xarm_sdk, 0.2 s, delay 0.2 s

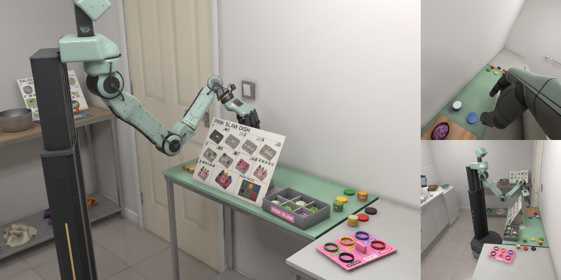R 694 170 211, 25 7 -97, 61 -79 10, 29, tips 19 23 149, 19 89 150, 8 52 89, -13 49 80. Base. Camera 219 -1857 891, 13 93 -33, 99 -15 -4
arm.set_servo_cartesian([693.5, 170.1, 211.2, 173.9, -13.8, 38.9])
arm.set_gripper_position(213)
arm.move_thumb(19.4, 22.8, 148.7)
arm.move_index(19.4, 89.1, 150.2)
arm.move_middle(8.3, 52.4, 88.9)
arm.move_ring(-13.2, 48.5, 79.7)
base.move(0.0, 0.0, 0.0)

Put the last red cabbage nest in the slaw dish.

arm.set_servo_cartesian([698.2, 234.0, 142.0, 176.9, -18.0, 33.3])
arm.set_gripper_position(212)
arm.move_thumb(19.4, 23.7, 148.6)
arm.move_index(19.4, 88.1, 150.0)
arm.move_middle(8.3, 52.5, 89.1)
arm.move_ring(-13.2, 48.6, 79.2)
